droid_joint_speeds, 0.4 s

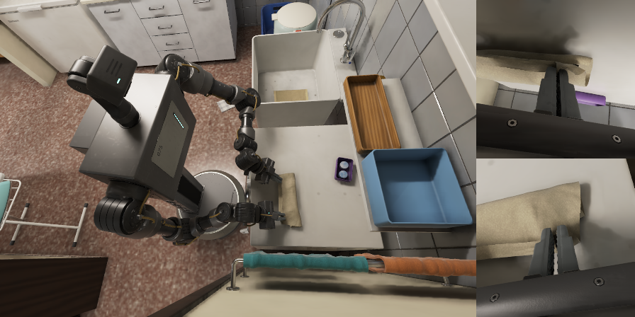R joints 4 3 -25 116 22 -73 -8, 532 -136 44, 69 14 -71, 20 -98 0, 6. L joints 42 20 -86 112 16 -85 64, 503 29 43, 70 -12 -71, 17 99 0, 2. Torso joints 818. Base. Camera 486 -294 1042, -18 37 -91, 98 17 -12

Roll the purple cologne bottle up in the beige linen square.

[-0.05, -0.04, 0.10, 0.00, -0.11, 0.05, 0.01, 0.68, 0.01, 0.02, -0.04, 0.01, 0.01, 0.01, 0.03, 0.68, 0.000, 0.000, 0.000, 0.000]
